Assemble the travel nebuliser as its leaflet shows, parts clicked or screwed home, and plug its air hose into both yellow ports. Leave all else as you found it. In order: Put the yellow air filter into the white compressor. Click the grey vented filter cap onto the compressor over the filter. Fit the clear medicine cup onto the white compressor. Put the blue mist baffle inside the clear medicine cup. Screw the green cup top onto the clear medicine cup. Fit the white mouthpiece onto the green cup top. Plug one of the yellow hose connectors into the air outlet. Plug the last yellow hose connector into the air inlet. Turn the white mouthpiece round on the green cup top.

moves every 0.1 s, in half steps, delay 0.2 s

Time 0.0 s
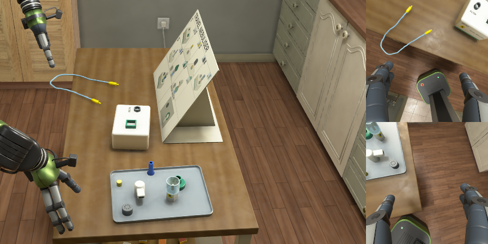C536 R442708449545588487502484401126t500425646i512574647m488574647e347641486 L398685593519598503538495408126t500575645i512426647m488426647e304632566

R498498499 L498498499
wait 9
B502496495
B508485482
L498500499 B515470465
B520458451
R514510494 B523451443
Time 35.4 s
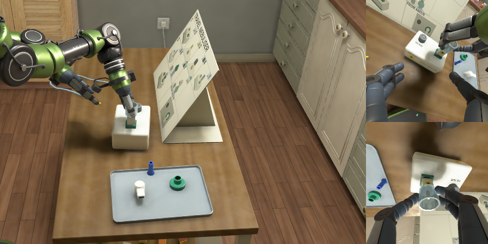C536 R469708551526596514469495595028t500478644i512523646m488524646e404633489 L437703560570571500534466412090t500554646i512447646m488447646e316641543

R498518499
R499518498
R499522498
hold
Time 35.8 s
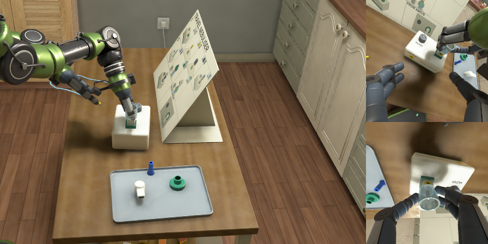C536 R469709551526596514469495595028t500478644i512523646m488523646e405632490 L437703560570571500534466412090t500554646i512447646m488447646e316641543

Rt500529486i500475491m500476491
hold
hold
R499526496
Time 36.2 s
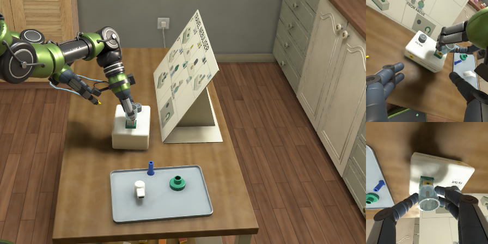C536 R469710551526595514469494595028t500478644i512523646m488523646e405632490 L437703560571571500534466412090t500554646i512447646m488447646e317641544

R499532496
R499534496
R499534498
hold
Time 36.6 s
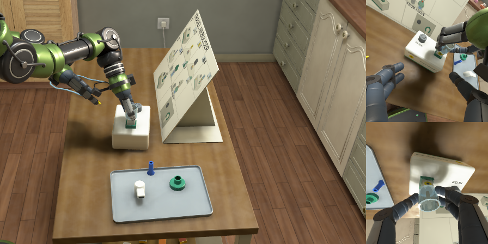C536 R469710551527595514469494595028t500478643i512523646m488523646e405632490 L437703560571571500534466412090t500554646i512447646m488447646e317641544

R499534498499498502500
hold
hold
hold
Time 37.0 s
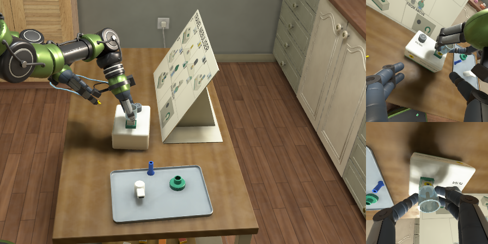C536 R469711551527595515469494595028t500478643i512523645m488523645e405632490 L437703560571571500534466412090t500554646i512447646m488447646e317641544

R499508496
R499492496
R499490496
hold
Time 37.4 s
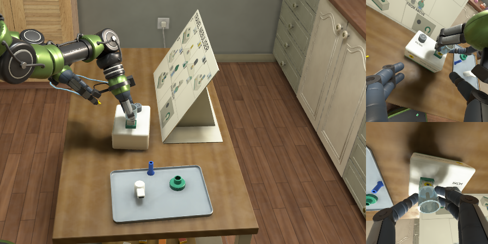C536 R469711551526595515469493595028t500478643i512523645m488523645e405633490 L437703560571571500534466412090t500554646i512447646m488447646e316641544

R499492498
hold
hold
hold
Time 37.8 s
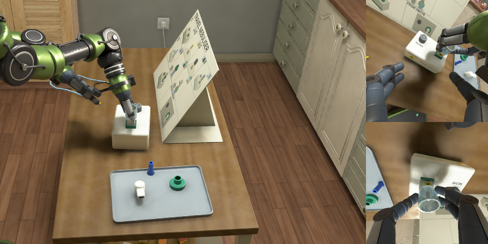C536 R469710551525596515469494595028t500478643i512523646m488523646e404633489 L437703560570571500534466412090t500554646i512447646m488447646e316641543

R500498500t500515495i500487496m500487496
R500500500499498498500t500499500i500499500m500499500
R498502499499496498500t500499500i500501500m500501500
Rt500498500i500503500m500503500
R498502499498496499500t500498500i500504500m500504500
R498502499498496499500t500492500i500509500m500509500
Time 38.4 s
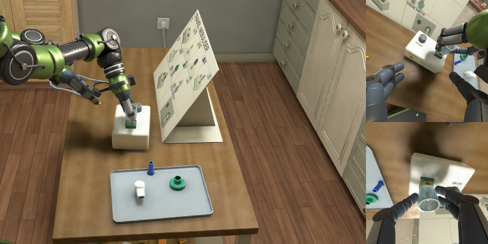C536 R469710551526595515468494594033t500475644i512525646m488525646e404633489 L437703560570571500534466412090t500554646i512447646m488447646e316641543

R500500500498496499500t500490501
R499496498t500492501
R499484498500498500500t500496501
R499468496500498500500
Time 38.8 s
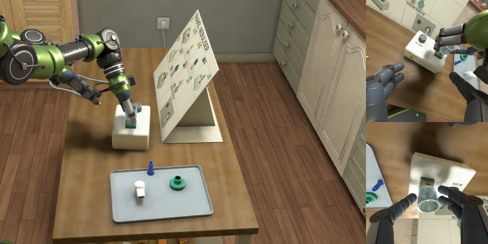C536 R469711551526596514466495594048t500467644i512532646m488532646e404633489 L437703560570571500534466412090t500554646i512447646m488447646e316641543

R503440490498492501500
R510422478493484502500
R529434446486464507500
R548468411479446511500
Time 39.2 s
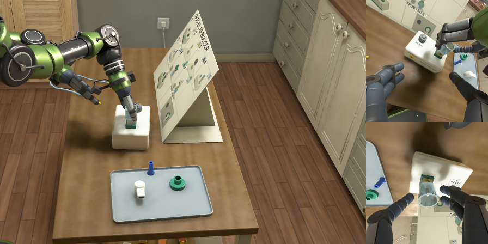C536 R469704551525596514463496593052t500465645i512534646m488534646e403634487 L437703560570571500534466412090t500554646i512447646m488447646e316641543

R561512386476436512500
R567546379477434515500
R565572379479434515500
R561584388481434516500
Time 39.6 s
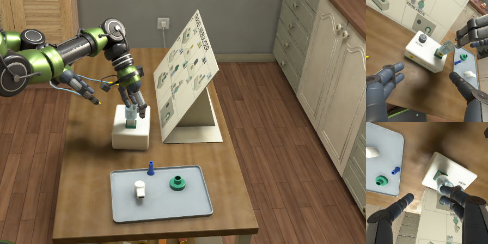C536 R477700537516598510438502579052t500465645i512534646m488534646e403637478 L437703560570571500534466412090t500554646i512447646m488447646e316641543

R550584406484438514500
R537576431488446513500
R522560456492460508500
R510542478497476505500
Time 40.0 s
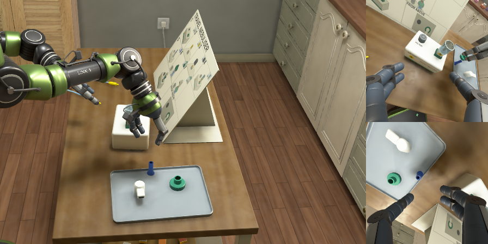C536 R486713520504600503414502551052t500465645i512534646m488534646e405637473 L437703560570571500534466412090t500554646i512447646m488447646e316641543

R503524490498488501500
hold
hold
hold
